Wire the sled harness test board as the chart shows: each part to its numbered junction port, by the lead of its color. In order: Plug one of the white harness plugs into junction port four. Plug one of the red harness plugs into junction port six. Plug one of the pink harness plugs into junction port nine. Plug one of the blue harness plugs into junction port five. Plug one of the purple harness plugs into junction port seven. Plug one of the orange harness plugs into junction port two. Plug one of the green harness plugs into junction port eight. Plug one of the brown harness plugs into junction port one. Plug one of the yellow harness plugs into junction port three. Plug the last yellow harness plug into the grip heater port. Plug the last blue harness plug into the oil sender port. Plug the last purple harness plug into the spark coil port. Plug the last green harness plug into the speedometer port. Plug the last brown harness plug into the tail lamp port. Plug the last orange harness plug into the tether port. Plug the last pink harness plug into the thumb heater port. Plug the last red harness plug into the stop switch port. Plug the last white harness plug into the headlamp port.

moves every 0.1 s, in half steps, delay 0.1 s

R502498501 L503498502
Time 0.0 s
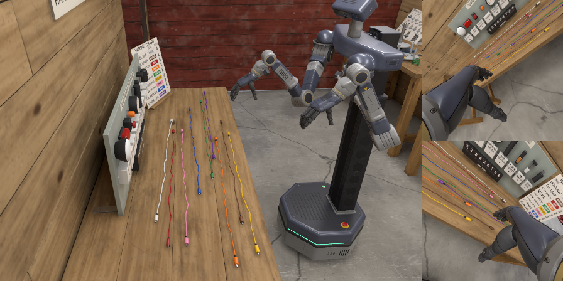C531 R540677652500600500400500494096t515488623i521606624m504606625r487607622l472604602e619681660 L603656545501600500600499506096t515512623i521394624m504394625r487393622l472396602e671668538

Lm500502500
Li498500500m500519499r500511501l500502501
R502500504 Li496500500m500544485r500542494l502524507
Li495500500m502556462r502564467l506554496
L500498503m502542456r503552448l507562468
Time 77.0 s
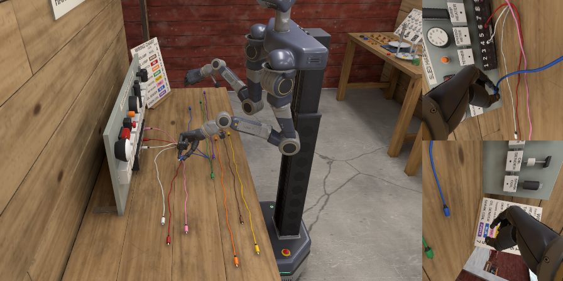C531 R465686722463564567413500451012t515528625i516566626m506544574r490540566l479539559e553690659 L463698554452564440578499438002t517466625i516442626m506455564r490458557l478458552e579687558

L454496573502536501500t500485495i502516494r500499499l500500499
L454502573502536501500t500483494i502517494
L453504574502538501500t501481493i503518493
L451504573500538500500
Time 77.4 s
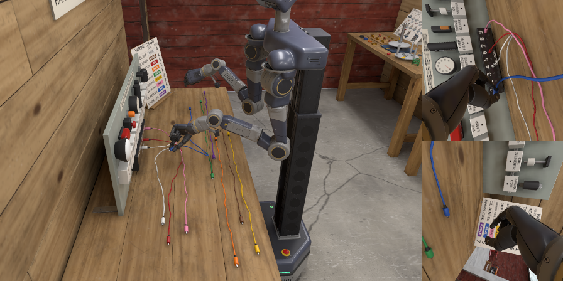C531 R465686722463564567413500451012t515528625i516566626m506544574r490540566l479539559e553690659 L452698571437564455558500418001t516466624i516443626m506455563r490457556l478458551e567690552

L452502571500538500500
L452502569502538501500t500482494
L451506566503538500500e423490467
L450508558503536500500
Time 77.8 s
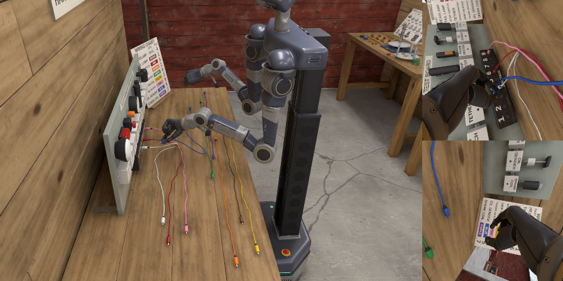C531 R465686722463564567413500451012t515528625i516566626m506544574r490540566l479539559e553690659 L441699588428564475532500405001t516466624i516443626m506455563r490457556l478458551e550689546

L447512541502534501500
L447514526502532501500
L454512514500522500500
L464510506500512500500
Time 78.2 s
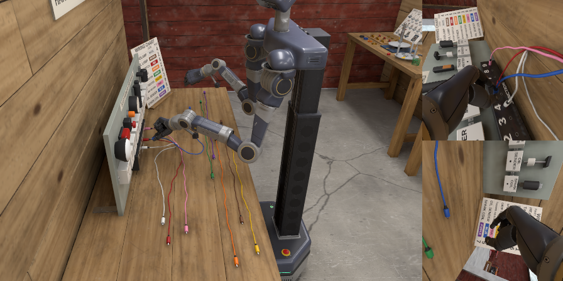C531 R465686722463564567413500451012t515528625i516566626m506544574r490540566l479539559e553690659 L429702596424564492511499401001t516466624i516443626m506455563r490457556l478458551e535684540

L480506503502506501500t501485495i503516494
L494502501t501486496i503514495
Lt500491497i501509497
L501500498t500490497i501509497
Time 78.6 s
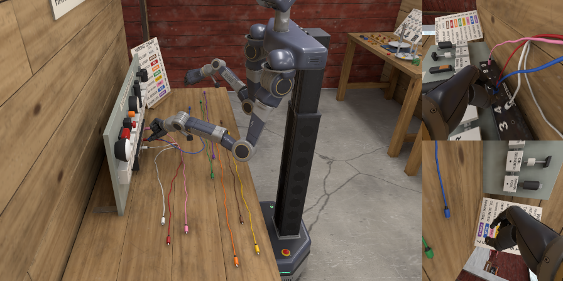C531 R465686722463564567413500451012t515528625i516566626m506544574r490540566l479539559e553690659 L426703596423564494508500400002t516466625i517443626m506455563r490457556l478458551e532683540

Lm500500501r500500501l501500501
L501498498
hold
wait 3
L497510500500502500500
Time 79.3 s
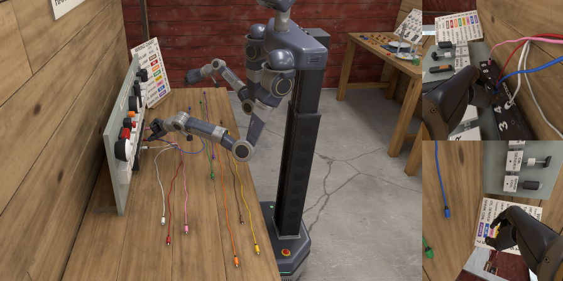C531 R465686722463564567413500451012t515528625i516566626m506544574r490540566l479539559e553690659 L426703596423564494508500400002t515466624i516442626m506455564r490457557l479458552e532683540

L493522500
L490524500
L493522500
L493514500
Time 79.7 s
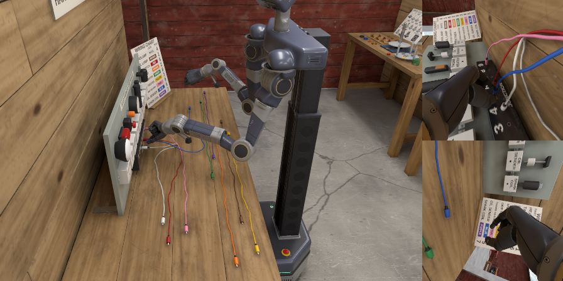C531 R465686722463564567413500451012t515528625i516566626m506544574r490540566l479539559e553690659 L424708596424564495507500400002t515466624i516442626m506455564r490457557l479458552e531682540

L493506500500502500500
L496500499
L497500498
L497498498
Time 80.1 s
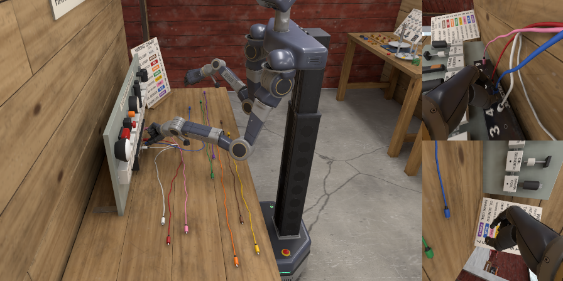C531 R465686722463564567413500451012t515528625i516566626m506544574r490540566l479539559e553690659 L422710597424564495506500400002t515466624i516442626m506455564r490457557l479458552e529682540

L497498498
L497498498
L494498498
L492498497t501489497i502510497
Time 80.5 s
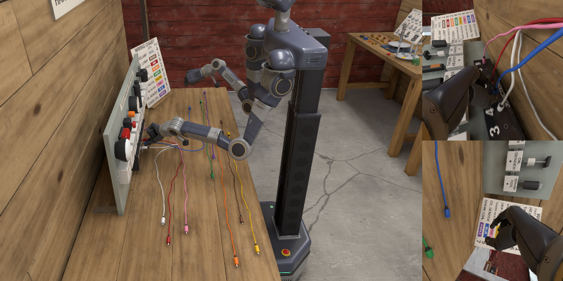C531 R465686722463564567413500451012t515528625i516566626m506544574r490540566l479539559e553690659 L421710596424564495506500400002t515466624i516442626m506455564r490457557l479458552e528681539

L492498494t501488496i502512496
L492498494t501486496i502514496m500500499r500500499
L491498496t500484495i502515495
Lt500483495i502517494l500500499
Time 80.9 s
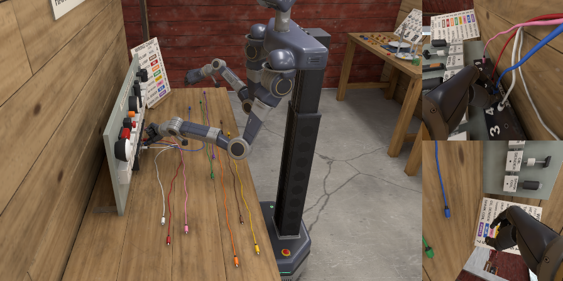C531 R465686722463564567413500451012t515528625i516566626m506544574r490540566l479539559e553690659 L420710596424565496506500400001t517465624i516442627m506455563r490457557l479458552e527680539

Lt500482494i503519493
Lt500483494
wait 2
L498498496
L501498498t499487496i502515495
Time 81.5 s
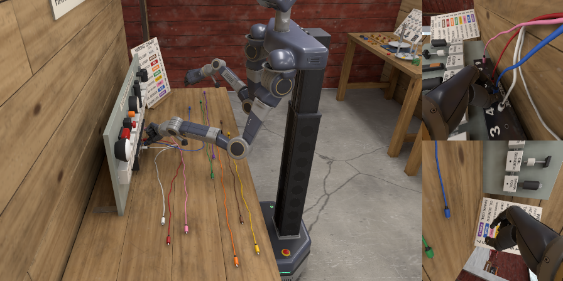C531 R465686722463564567413500451012t515528625i516566626m506544574r490540566l479539559e553690659 L420709597424565496506500400001t517465624i516442627m506455563r490457556l478458551e527681539

L503500500t500496499i501505499
Lt500501500i500499500
Lt501502500i500498500
Lt500503500i499497500
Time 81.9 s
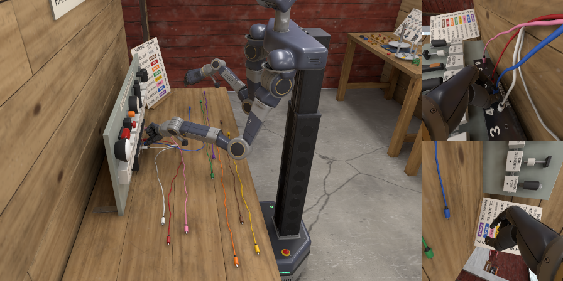C531 R465686722463564567413500451012t515528625i516566626m506544574r490540566l479539559e553690659 L420710597424564495506500400003t517466625i516441627m506455563r490457556l478458551e528681539

Lt500504500i499496500
Lt499505500i499494499m500501505r500502503l500502504
Lt499502500i500497499m500501504r500503504l500501503
Lt499500500i500499499m500501508r500501505l501502506
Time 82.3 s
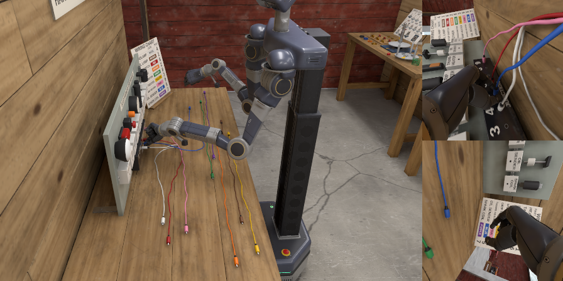C531 R465686722463564567413500451012t515528625i516566626m506544574r490540566l479539559e553690659 L420710596424564495506500400010t516471625i515436626m506456565r490458558l478459552e528681539

Lm500500504r500501503l500501503
Lt499499500i500501500m500499504l500500503
Lm500500502r500500502l500500502
Lm500500502r500500502
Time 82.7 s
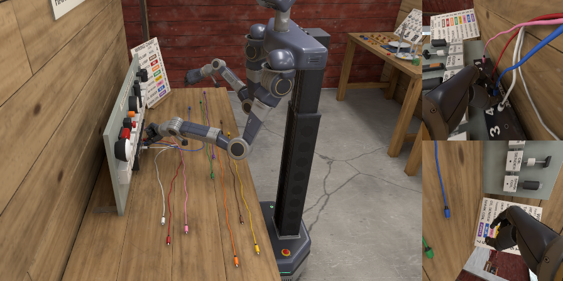C531 R465686722463564567413500451012t515528625i516566626m506544574r490540566l479539559e553690659 L420710597424564495506500400009t515470625i515436626m507456572r490459562l478460557e528681540

Lm500500502l500500502
Lm500500502r500500502
Lr500500502l501500501
L506502499500498500500r500500502
L510504500t500495500i501506500l501501501
Lt500494500i501507500
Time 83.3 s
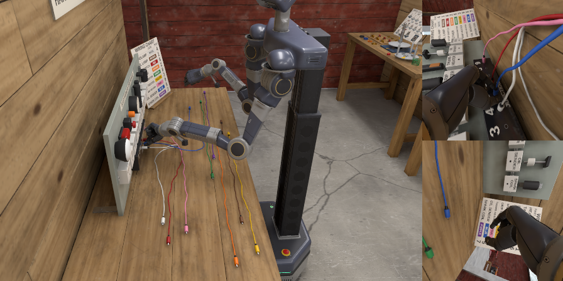C531 R465686722463564567413500451012t515528625i516566626m506544574r490540566l479539559e553690659 L421710596424564495507500400008t515470625i515436626m507456574r490460565l479460559e529681540

Lt500494500i501507500
Lt500498499i500503499
Lt501486495i502515494m500500499r500500499l500500498
Lt503473488i505527487m500500497r500500497l500500497
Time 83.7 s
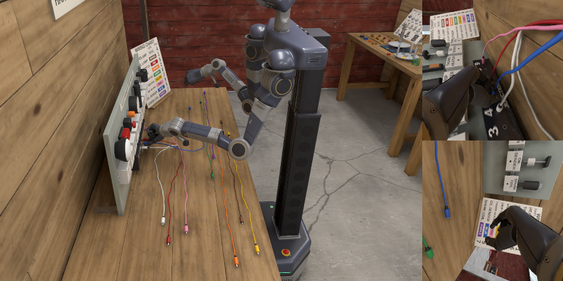C531 R465686722463564567413500451012t515528625i516566626m506544574r490540566l479539559e553690659 L422710597424564495507500400003t515467625i516441626m507456574r490460566l479461560e529681540

Lt504465483i507533482l501500497
L501498498m500500497r500500497l501500497
L498498496i507533482m500500497r500500497
L495498494m500500497l500500497
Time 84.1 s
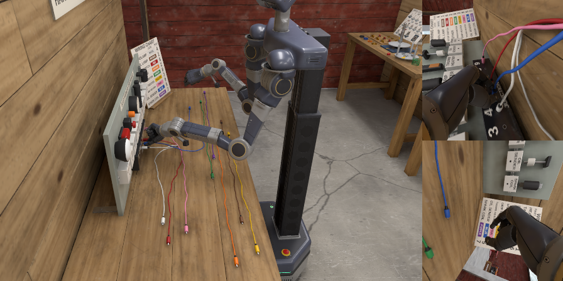C531 R465686722463564567413500451012t515528625i516566626m506544574r490540566l479539559e553690659 L421710596424564495507500400000t515464624i516443625m507456570r490460562l479461556e529681540

L490498493m500500497r500500497
L487496491
L483496490m500500497r500499497l500499498
L479496488
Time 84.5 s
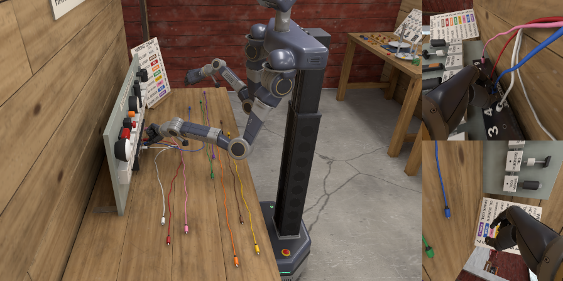C531 R465686722463564567413500451012t515528625i516566626m506544574r490540566l479539559e553690659 L421710596424565495506500400000t516464624i516442625m507456567r491460559l479461554e528681539

L476494486
L478496487m500500497r499499499l500499499
L482494487
L482494487
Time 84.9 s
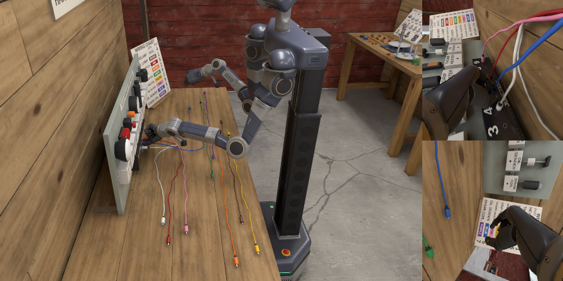C531 R465686722462564567413500451012t515528625i516566626m506544574r490540566l479539559e553690659 L420710596424565495506500400000t516464624i516442626m507456564r490459557l479460552e526680539

Lm500499499r500499499l500499499
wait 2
L490496493
L500498497t502475489i505526487
L501498498500496503500t500491497i501509497
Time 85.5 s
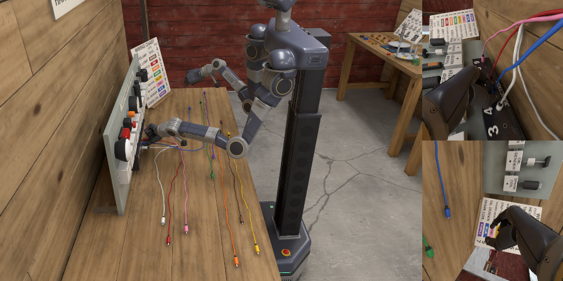C531 R465686722463564567413500451012t515528625i516566626m506544574r490540566l479539559e553690659 L420710596424565495506500400000t516464624i516442625m507455562r490458556l478458551e527680539

Lt501500500i500499500
Lt501502500i500498500
Lt501503500i500497500
Lt500504500i500497500
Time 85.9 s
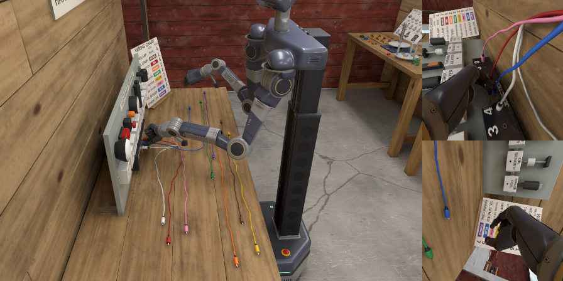C531 R465686722463564567413500451012t515528625i516566626m506544574r490540566l479539559e553690659 L420710596424564494508500400004t516466624i516440626m507455562r490458556l478458551e527681540

Lt499504500i499496500m500501505r500500503l500501504
Lm500501504r500501504l500501503
Lm499501508r500502507l501502506
Lm499500505l500501503
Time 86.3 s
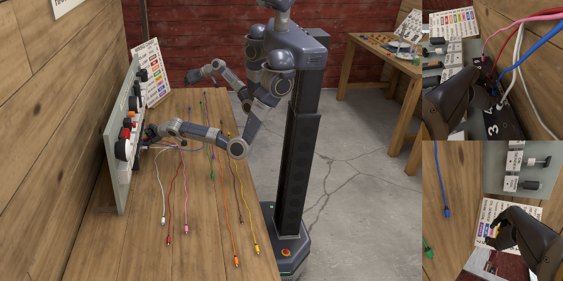C531 R465686722463564567413500451012t515528625i516566626m506544574r490540566l479539559e553690659 L419710596424564494508500400009t516470624i515435626m507456566r490458559l478459554e528681540

L503496500m500500503r500500504l500500503
L510480500m500500502r500500502l500500502
L517464500t500501500m500500502r500500502
L514470500
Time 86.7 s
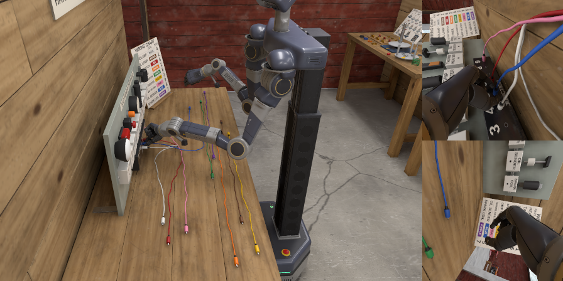C531 R465686722463564567413500451012t515528625i516566626m506544574r490540566l479539559e553690659 L421707596424564494508500400010t515471624i515435626m506457571r490459564l478460558e529681540

L507484500m500500502r500500501l501500501
Lm500500502r500500501
L503498500m500500502
hold
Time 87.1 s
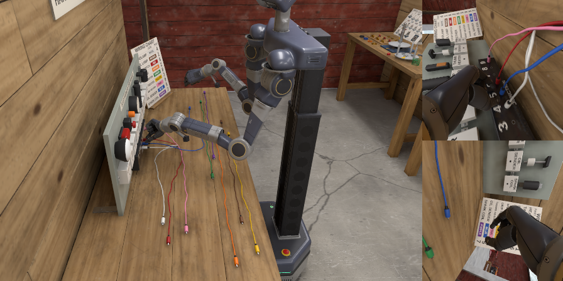C531 R465686722463564567413500451012t515528625i516566626m506544574r490540566l479539559e553690659 L422704596424564494508500400010t515471624i515435626m506457573r490460566l479460559e529681540

hold
L522482503500490500500t500501500i500499499
L544468507500478500500
L559460507500470500500i500499500
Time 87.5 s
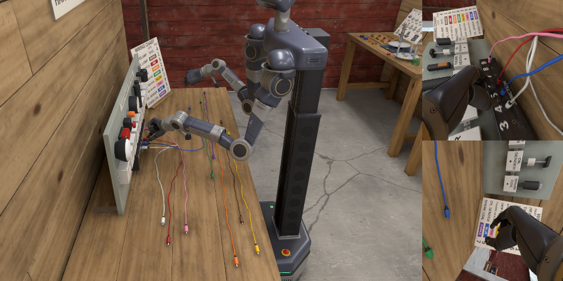C531 R465686722463564567413500451012t515528625i516566626m506544574r490540566l479539559e553690659 L426701597424564488516500401011t515472624i515435625m506456574r490460566l479460559e533684542

L565462504500466500500
L570470498500464500500
L573482493500464500500
L574490489499464502500
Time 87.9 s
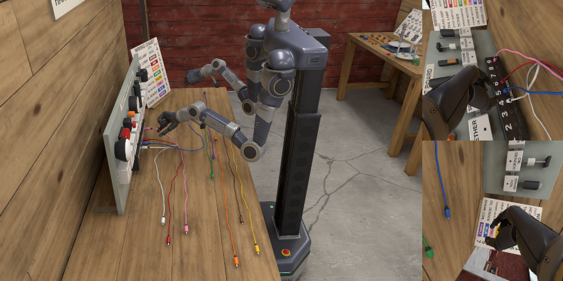C531 R465686722463564567413500451012t515528625i516566626m506544574r490540566l479539559e553690659 L442695596430565469541500409012t515472624i515434626m506456574r490460566l479460559e546688548

L577496488497464500500
L580498488498464499500
L580498488500464500500
L577498488500462500500
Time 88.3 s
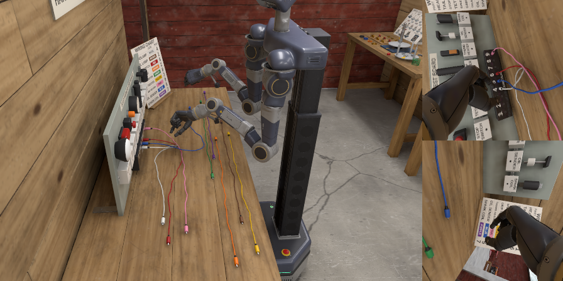C531 R465686722463564567413500451012t515528625i516566626m506544574r490540566l479539559e553690659 L459694592441564451564501423012t515472624i515434626m506456574r490460566l479460559e558690550

L577502488498464499500
L577506488498464499500
L577508488498464499500
L576510485498464499500
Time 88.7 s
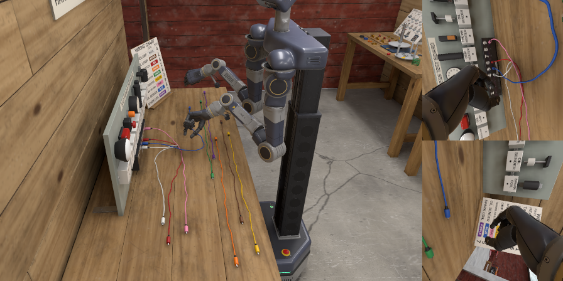C531 R465686722463564567413500451012t515528625i516566626m506544574r490540566l479539559e553690659 L476695589457564437583501444012t515472624i515434626m506456574r490460566l479460559e563690549

L576514485498464499500
L577516488498464499500
L574516489498464499500
L562522488500464497500
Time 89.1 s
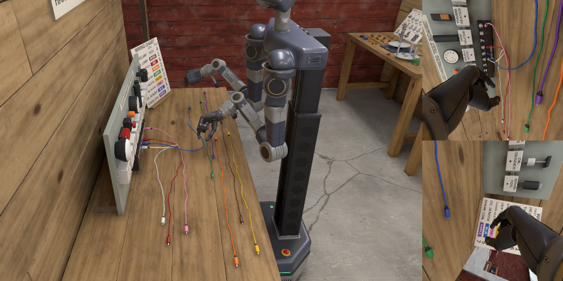C531 R465686722463564567413500451012t515528625i516566626m506544574r490540566l479539559e553690659 L493697585475564428595501468012t515472624i515434626m506456574r490460566l479460559e563690549

L549528490500464497500
L530534496500468497500
L511536498498472499500
L504536498498476499500e483500520
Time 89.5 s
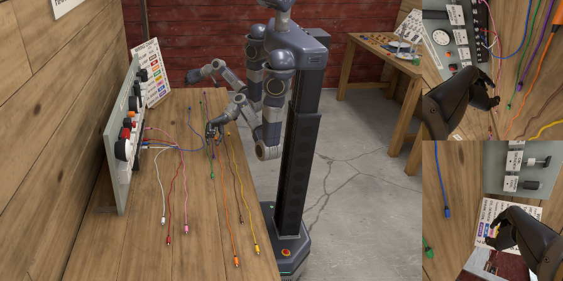C531 R465686722463564567413500451012t515528625i516566626m506544574r490540566l479539559e553690659 L500704584493564424600501492012t515472624i515434626m506456574r490460566l479460559e556690550

L501532498500478497500e502502526
L503532500501480498500e506500526
L502522501500486500500e505500518
L501512498500494500500e503500510
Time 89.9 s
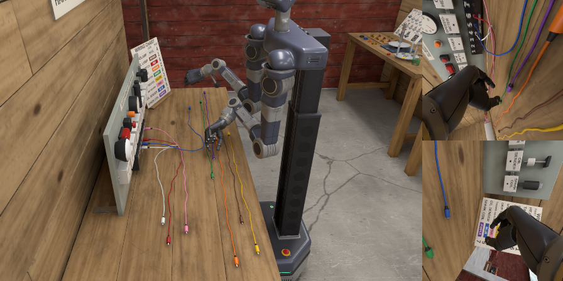C531 R465686722463564567413500451012t515528625i516566626m506544574r490540566l479539559e553690659 L501711584505564423600500507012t515472624i515434626m506456574r490460566l479460559e557690556

L501504498
hold
hold
L503514500
L503530500
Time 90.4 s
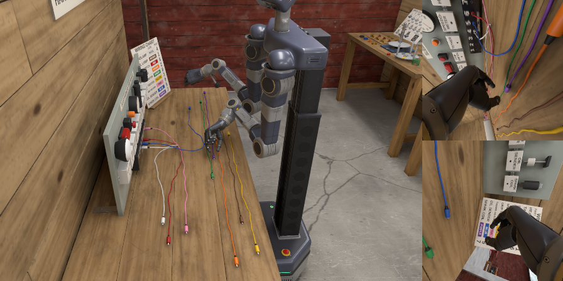C531 R465686722463564567413500451012t515528625i516566626m506544574r490540566l479539559e553690659 L501712584506564423600500507012t515472624i515434626m506456574r490460566l479460559e557690556

L503532500500502500500
L503526500
L503520500
L501516498
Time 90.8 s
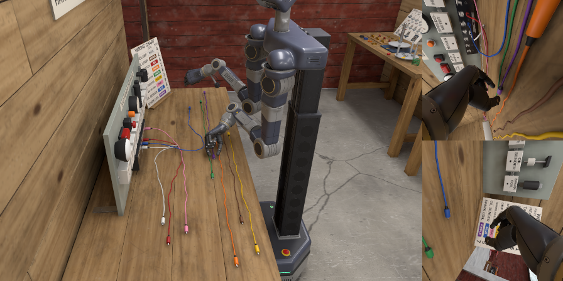C531 R465686722463564567413500451012t515528625i516566626m506544574r490540566l479539559e553690659 L501718584505564423600500506012t515472624i515434626m506456574r490460566l479460559e558690555

hold
hold
Lt500497500i500505500
Lt500496500
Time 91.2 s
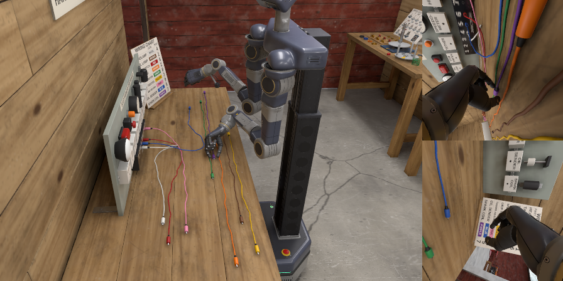C531 R465686722463564567413500451012t515528625i516566626m506544574r490540566l479539559e553690659 L501720584505564423600500506012t515472624i515434626m506456574r490460566l479460559e558690555

Lt500496500i501506500
Lt500496500i501506500
L503500500i501506500
Lt499497500i500506500
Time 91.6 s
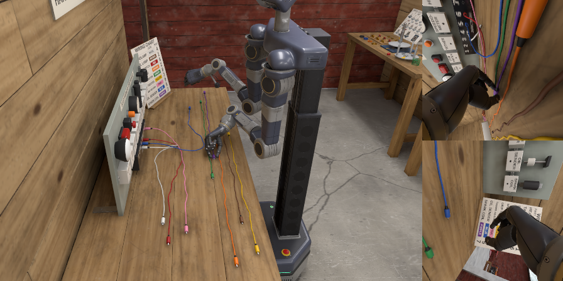C531 R465686722463564567413500451012t515528625i516566626m506544574r490540566l479539559e553690659 L501720584505564423600500506004t515468624i516441626m506456574r490460566l479460559e558690555

Lt499500500i500503499
Lt500494498i501508497m500500499r500500499
L501500498t502487496i503513494m500500497r500500497l500500497
Lt503483494i503516493
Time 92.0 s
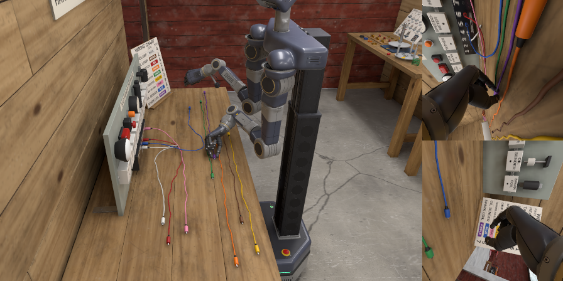C531 R465686722463564567413500451012t515528625i516566626m506544574r490540566l479539559e553690659 L501720584505564423600500506002t515468624i516444626m506456574r490460566l479460559e558690555

Li503515494m500500497r500500497
Lm500500497r500500497l501499498
Lm500500497l501499498
Lm500500497r500500497l500499498
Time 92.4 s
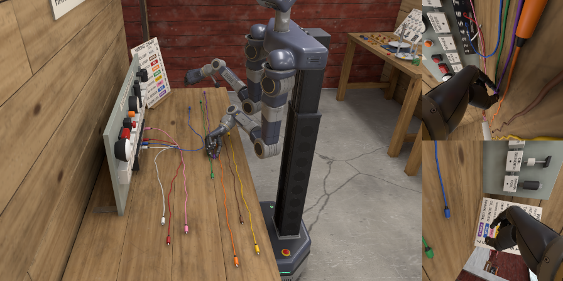C531 R465686722463564567413500451012t515528625i516566626m506544574r490540566l479539559e553690659 L501720584505564423600500506001t515466624i518444625m506456570r490460562l479460556e558690555

hold
Li501516494m500500497r500500497l500500498
hold
L503498500m500500497r500499498l500499498
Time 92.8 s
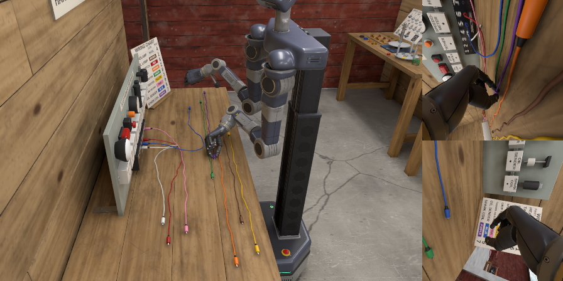C531 R465686722463564567413500451012t515528625i516566626m506544574r490540566l479539559e553690659 L501720584505564423600500506001t514466623i517444625m506456566r490460559l479459553e558690555

L503484500500504500500
L501468498500508500500
L504450498500516500500m500499498r499499499l500500499
L504436498500526500500
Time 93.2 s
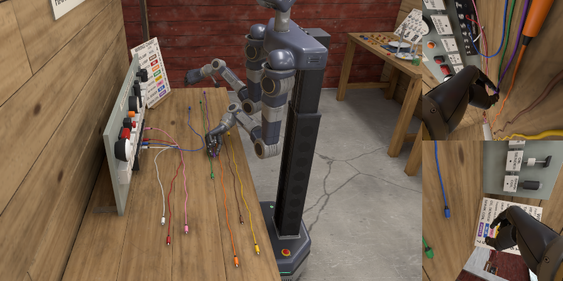C531 R465686722463564567413500451012t515528625i516566626m506544574r490540566l479539559e553690659 L501715584502564423600500502001t515466624i516444626m506456564r490459557l478458552e559690553

L496436502500532500500
L484442506499534502500t503485495r500499499
L462458515499536502500
L448476522500536500500
